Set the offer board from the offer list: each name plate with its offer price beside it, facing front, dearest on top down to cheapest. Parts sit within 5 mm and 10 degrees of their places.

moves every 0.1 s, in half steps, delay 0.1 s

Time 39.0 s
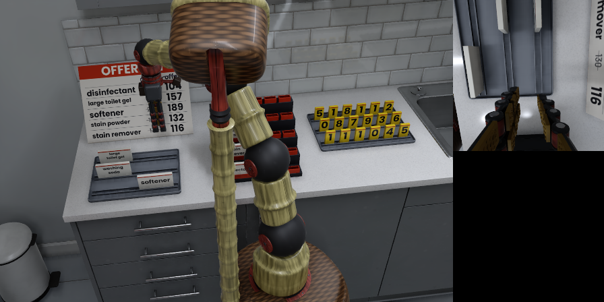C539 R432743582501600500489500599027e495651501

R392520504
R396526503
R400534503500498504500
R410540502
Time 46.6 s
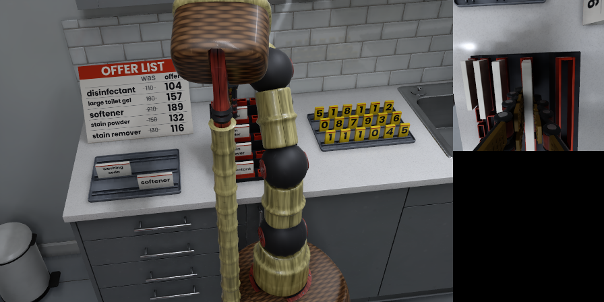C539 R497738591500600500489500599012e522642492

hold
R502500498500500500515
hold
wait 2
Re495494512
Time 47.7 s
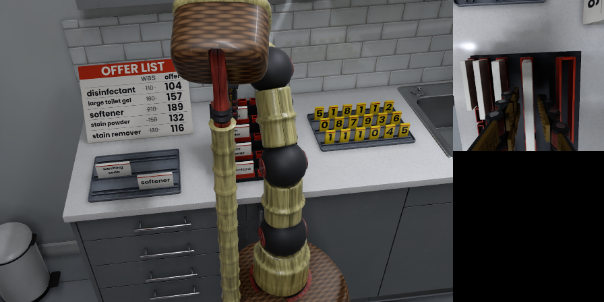C539 R497738591500600500489500599027e522641492

R500464498
R500444496
R487430487
R463428473
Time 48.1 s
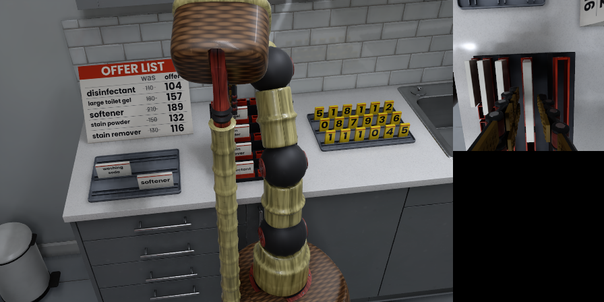C539 R497732591500600500489500599027e522641490

R438448457
R419478445
R410510440
R412530442
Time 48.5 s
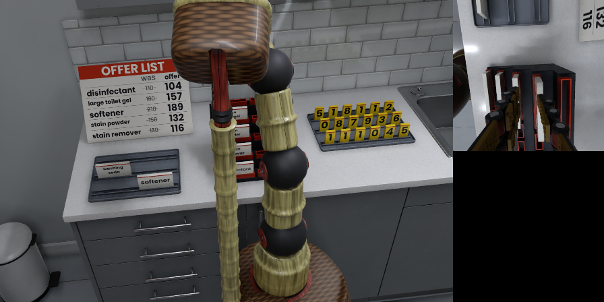C539 R485721583500600501489499599027e521639484

R417542443
R421550445
R423554445498500502500
R423554447
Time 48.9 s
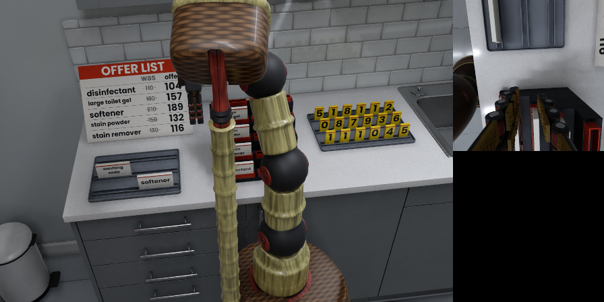C539 R467730571501600501489499599027e517639481

R421552447
R421550445498498502500
R423554447
R427558450
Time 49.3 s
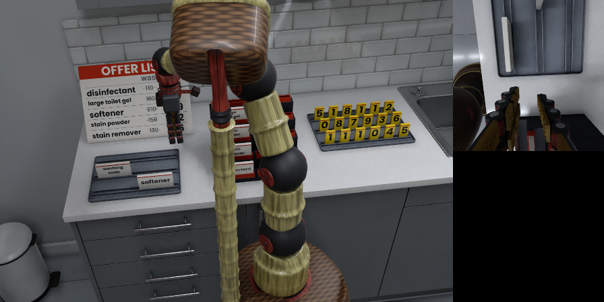C539 R449741560501600500489500599027e511640481

R436558456
R448558462
R463554473
R478548484
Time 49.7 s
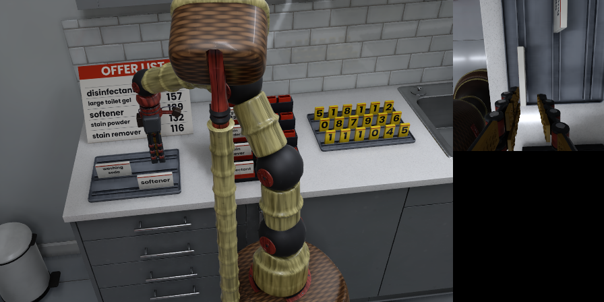C539 R435754551501600500489500599027e504643483

R491538491
R499526494
R502512498
hold
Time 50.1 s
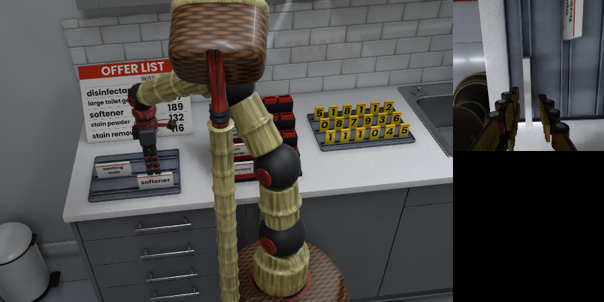C539 R431763548501600500489500599027e500645485

R502498500
hold
hold
R502504500
R502514498500502500500
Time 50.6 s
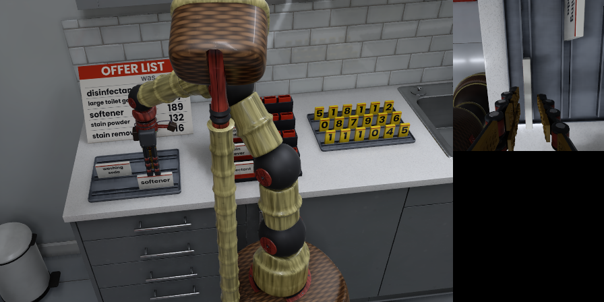C539 R431763548500600500488500599027e500645485

R502528498
R502536498
R502536498
R502528500
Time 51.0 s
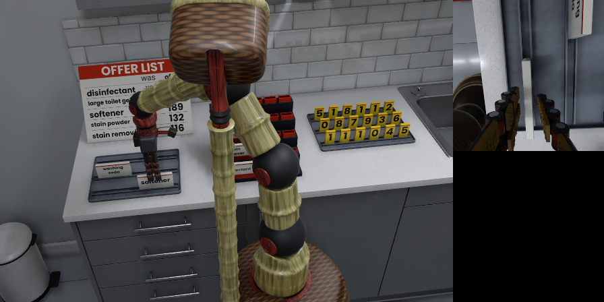C539 R431770548501600500489500599027e498647487

R502518500
R504510498
R504504498
hold
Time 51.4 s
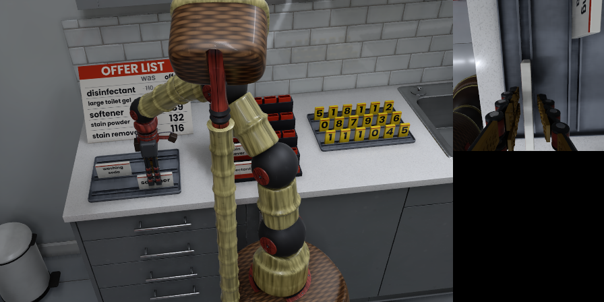C539 R431775548501600500489500599027e496648488

hold
R502496500500500502474
hold
hold
hold
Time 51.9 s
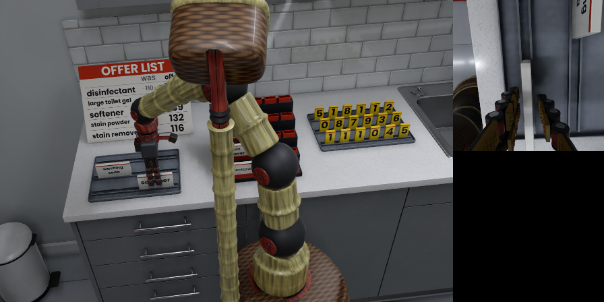C539 R431775548500600500489500599027e496648488

hold
hold
hold
hold
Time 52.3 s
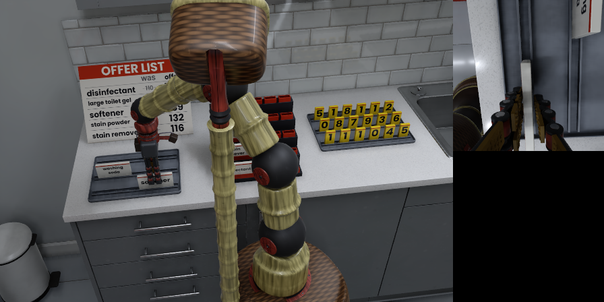C539 R431775548500600500489500599012e496648488

hold
hold
R504494498
R504486498
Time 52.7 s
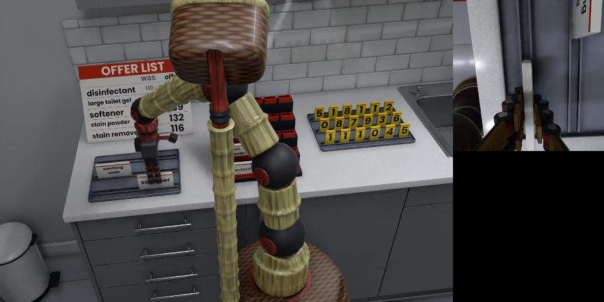C539 R431775548500600500489500599012e496648488

R504474500
R504454502
R509434505
R524416518
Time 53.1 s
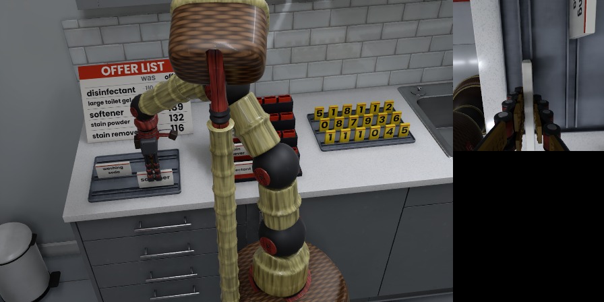C539 R431770548500600500489500599012e498647487

R541408530
R552410542
R556414547
R561420549
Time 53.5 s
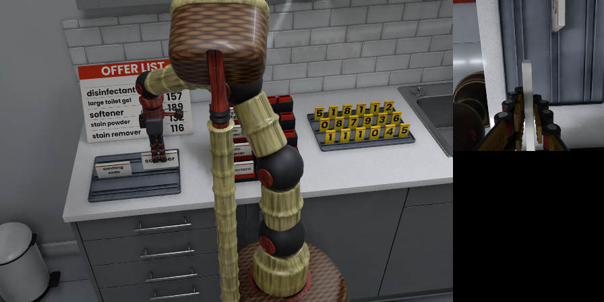C539 R438752554499600500489500599012e506643483

R561418549
R563420551
R565420552
R567424552
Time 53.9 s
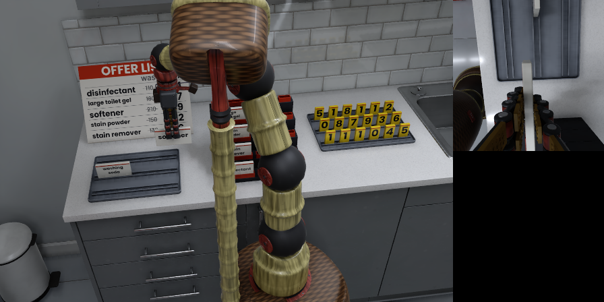C539 R450736565499600499489500599012e512640483

R569426554502500498500
R571432556
R574438560
R576450563
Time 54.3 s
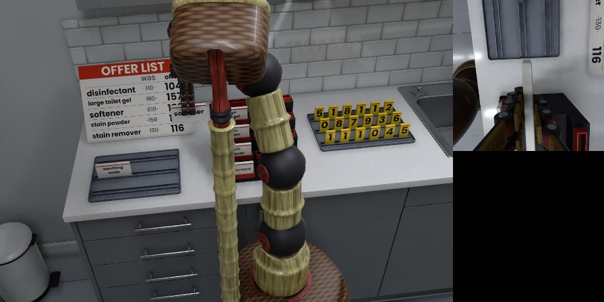C539 R464721576499600500489500599012e516639485

R580460565
R582474567
R582482565
R575496557
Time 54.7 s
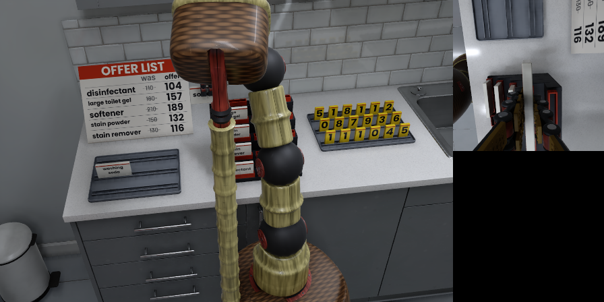C539 R481712590499600499490501599012e518641492

R563506549
R545516536
R532522523
R517520513
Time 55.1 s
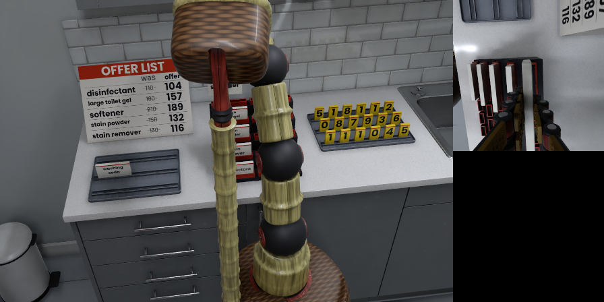C539 R494714601499600499489501599012e520643499

R506514503
R502506498
hold
hold
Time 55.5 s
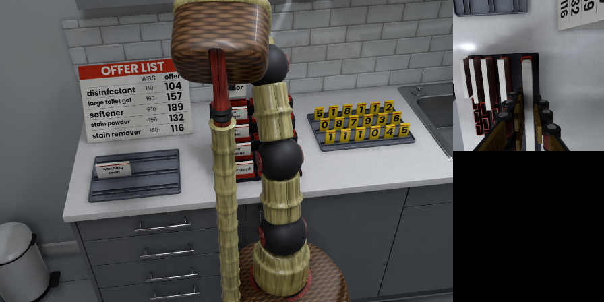C539 R496718603500600500490500599012e521644500

hold
R498508498
R498520498
R500524498
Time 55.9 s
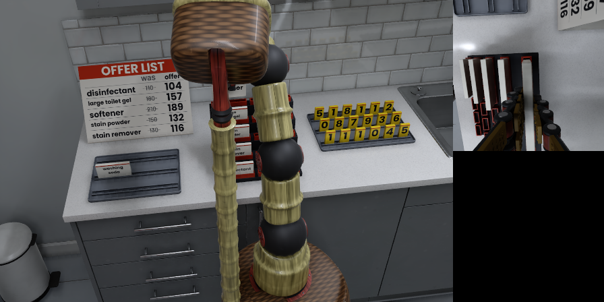C539 R496718603500600500490500599012e521644500

R500518498
R502516498
R502518496
R502520498
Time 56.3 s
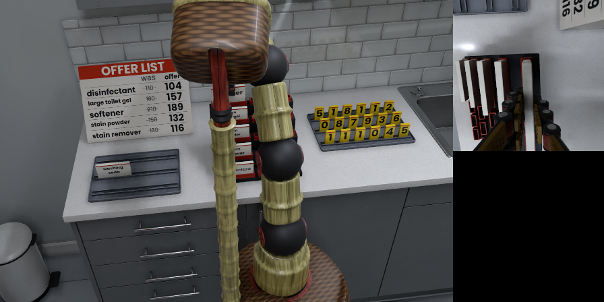C539 R496723603500600500489500599012e520644501

R500514498
R500506498
hold
hold
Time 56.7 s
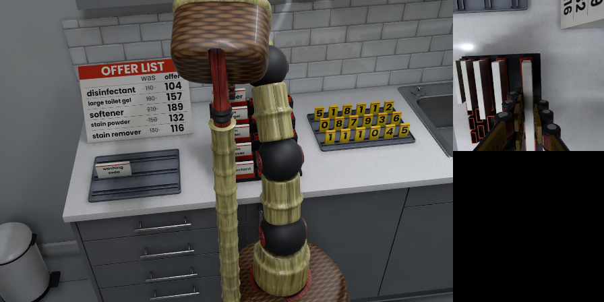C539 R496727603500600500489500599012e520644501

R502500498500500500515
hold
hold
hold
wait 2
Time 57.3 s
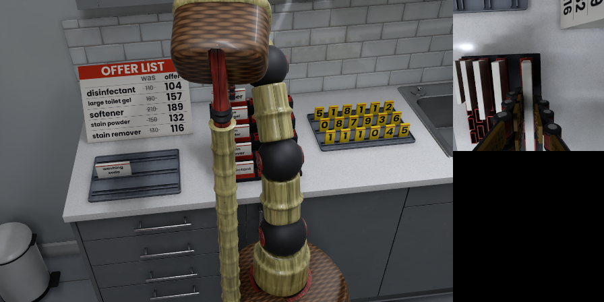C539 R496727603500600500489500599016e520644501

hold
hold
R500492498
R500482498
